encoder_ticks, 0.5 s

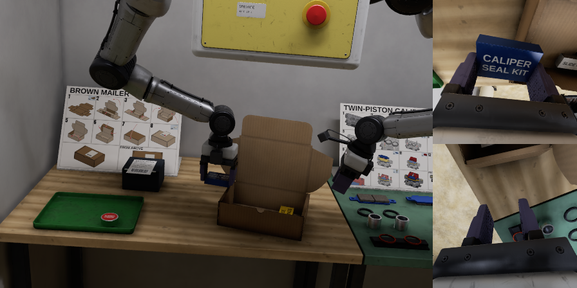R joints 18 54 -71 116 43 -53 -23, 279 -200 159, 4 34 -94, 99 -12 0, 40. L joints 40 35 -96 102 40 -69 74, 320 138 118, 0 0 -100, -10 -99 0, 73. Torso joints 663. Base. Camera -938 -27 664, 93 13 -33, 16 -99 6
2251,2662,1240,3363,2536,1450,1787,40,2507,2446,952,3211,2499,1265,2886,73,663,0,0,2048

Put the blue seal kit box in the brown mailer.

2251,2662,1240,3365,2536,1449,1788,40,2498,2275,961,3066,2506,1246,2899,71,662,0,0,2048
